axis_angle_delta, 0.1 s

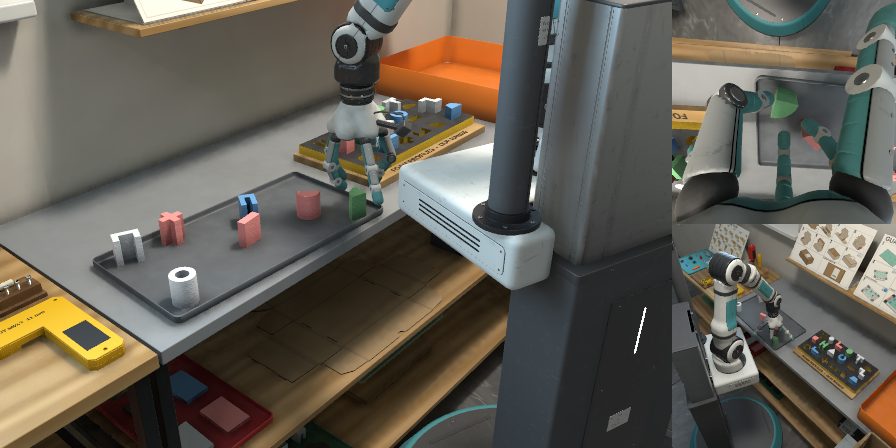R 339 188 864, 0 0 -100, 49 87 0, 48, tips 0 -32 147, 109 -35 133, 19 26 146, -19 26 147, -113 -37 129. Base. Camera -677 764 1410, 78 -41 -48, -47 -88 -2

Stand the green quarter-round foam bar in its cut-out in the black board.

position: 0.0 0.0 -0.6; rotation: -0.08 0.14 0.99 0.2; gripper: 4.8; thumb: 0.0 0.0 0.0; index: 0.3 -0.1 -0.3; middle: 0.0 0.0 0.0; ring: -0.1 0.1 0.0; little: 0.0 0.0 0.0
base: 0.0 0.0 0.0
